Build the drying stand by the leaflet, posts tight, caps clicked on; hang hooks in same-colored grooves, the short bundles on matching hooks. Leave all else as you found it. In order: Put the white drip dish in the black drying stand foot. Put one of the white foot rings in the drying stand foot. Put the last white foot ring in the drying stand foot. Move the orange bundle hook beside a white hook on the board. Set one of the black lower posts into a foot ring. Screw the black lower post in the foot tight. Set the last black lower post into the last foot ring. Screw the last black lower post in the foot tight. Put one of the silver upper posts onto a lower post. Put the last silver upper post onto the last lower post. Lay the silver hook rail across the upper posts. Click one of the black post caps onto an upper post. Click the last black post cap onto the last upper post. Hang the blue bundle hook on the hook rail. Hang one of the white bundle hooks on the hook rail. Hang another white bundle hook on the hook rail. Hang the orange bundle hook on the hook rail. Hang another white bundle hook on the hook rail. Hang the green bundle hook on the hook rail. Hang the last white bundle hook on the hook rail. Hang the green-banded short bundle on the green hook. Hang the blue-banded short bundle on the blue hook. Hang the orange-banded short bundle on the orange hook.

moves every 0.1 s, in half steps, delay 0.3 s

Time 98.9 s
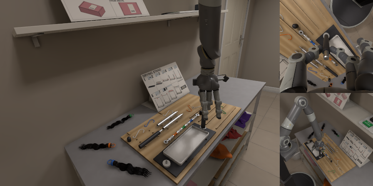C524 R573601416500600500495500400016t500479676i530595676m500519678r470599675e561442377

R500498500500498500500t500509497m500486495r500499500
R500498500500496500500t500503499m500495499
R500500500500492500500t500499500m500501500r500501500
R500500500500486500500t500498500m500502500r500501500
R500500500500470500500t500497500m500503500
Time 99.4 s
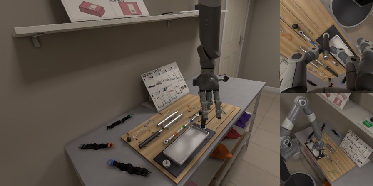C524 R573601416500600500497500400017t500479676i530595676m500519678r470598675e561442377

R500500500500450500500t500497500
R500500500500426500500
R500500500500406500500i500510495m500502500r500508495
R500500500500398500500i500519489r500513492
R500498500500396500500i500520488r500514491
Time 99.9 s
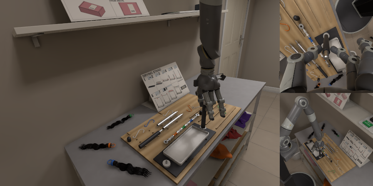C524 R573601416500600500545500411024t500475676i530595676m500522678r470600675e565441380

R500498500500396502500i500519487r500514490e544488532
R500500500500398502500i500513491r500512491
R500500500500398500500i500508494r500510492
R500500500500398500500i500504497
R498500500500398500500i500501499r500503497
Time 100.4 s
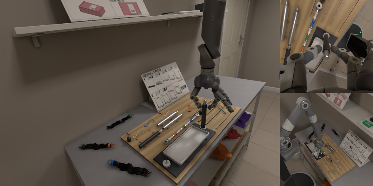C524 R573601416500600500598500481026t500474676i530620661m500524678r470618663e575437388

R500500500498398500500i500503498
R502500500498398500500i500502498
R502500500500398500500r500504497
R500498498500398500500
R500498498500398500500r500503497
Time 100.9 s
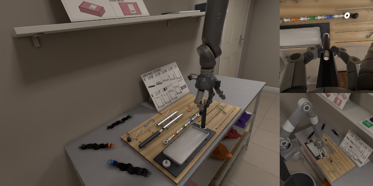C524 R573601416500600500568500573026t500474676i530624658m500524678r470621660e582437392

R500500500498398500500
R500502500498398500500e530502520
R500500500500398500500
R502500500500398500500
R500500500500398500500
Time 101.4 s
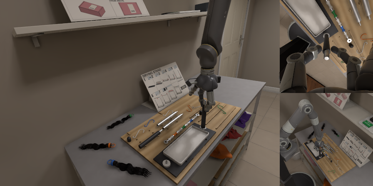C524 R573601416500600500474500597026t500474676i530625657m500524678r470625657e588437396

R500500500500398500500
R500500500500398500500
R500500500498398500500
R500500500498398500500
R500500502500398500500
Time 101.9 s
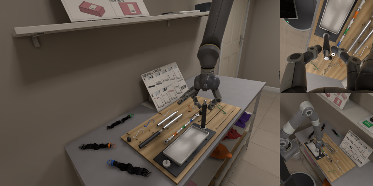C524 R573601416500600500402500520026t500474676i530625657m500524678r470625657e594437400

R502500500500398500500
R500500500500398500500
R500500500500398502500
R500500500500398500500
R500500500500398500500
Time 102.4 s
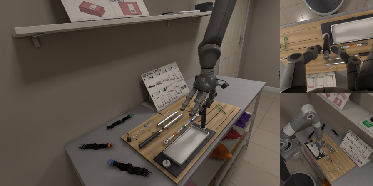C524 R573601416500600500424500435026t500474676i530625657m500524678r470625657e603439405

R500500500500398500500
R500500500500400500500
R500500500500406500500
R500500502500440500500
R500500500500480500500
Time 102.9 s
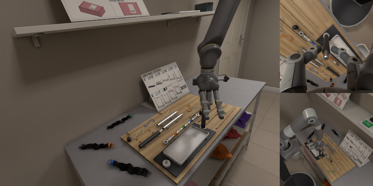C524 R573601416500600500513500401026t500474676i530625657m500524678r470625657e611441409

hold
hold
Rt500503500m500496500
Rt500505500m500495500
Rt500505500m500495500
Rt500505500m500494500
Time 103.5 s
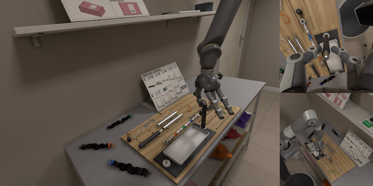C524 R573601416500600500539500408026t500474676i530625657m500524678r470625657e613442410

Rt500502499m500496498r500499501
Rt500506498i500495504m500490496r500495504
Rt500510496i500493506m500484493r500493506
Rt500511496i500493506m500482493r500493506
Rt500512495i500492506r500492506
Ri500492506r500492506
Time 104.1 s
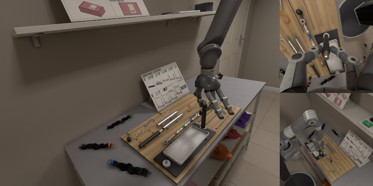C524 R573601416500600500538500408018t500478676i530622659m500519678r470622659e613442410

Ri500492506r500492506
R500498500500508500500t500511496i500492505r500492505
R500498500500520500500i500492505r500492505e504500501
R500498500500540500500i500492505r500492505
R500498500500560500500i500492505r500492505
